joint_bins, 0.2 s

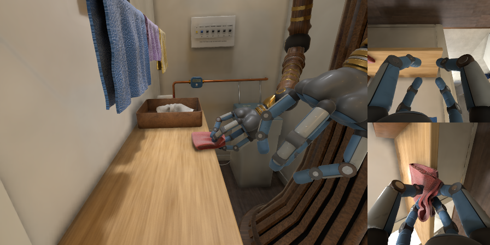R joints -54 -20 -6 90 -64 -55 -43, 428 -9 872, 83 -1 -56, -39 70 -59, 22, tips 0 -24 176, 17 0 174, 2 18 174, -20 -2 175. L joints -56 -59 24 132 -3 -52 4, 357 330 1003, 53 0 -85, -60 70 -37, 55, tips 0 38 179, 38 0 179, 0 -38 179, -38 0 179. Torso joints 667. Base. Camera 534 632 1202, 3 -93 -36, -100 -2 -3

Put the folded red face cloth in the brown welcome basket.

128 127 128 132 130 127 125 10 128 128 128 128 128 128 128 128 128 128 128 128 128 128 128 128 128 128 128 73 128 128 128 128 128 128 128 128 128 128 128 128 128 128 128 128
